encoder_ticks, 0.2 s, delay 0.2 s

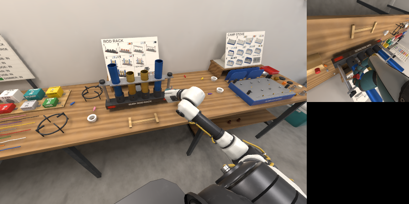R joints 0 48 124 26 -57 -84, 515 -410 204, 81 -54 -23, 34 75 -57, 9, tips 15 33 124, 24 56 125, 6 59 126, -10 43 56, -22 41 51. Torso joints 344. Base. Head -28 42. Camera 83 -44 649, 63 -35 -70, -47 -88 2
2048,2591,3459,2349,1397,1098,9,15,33,124,24,56,125,6,59,126,-10,43,56,-22,41,51,344,0,0,2048,1730,2526

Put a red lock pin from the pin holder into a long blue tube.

1993,2561,3470,2338,1465,866,0,15,43,121,23,52,124,6,51,122,-10,43,56,-21,41,51,344,0,0,2048,1731,2526
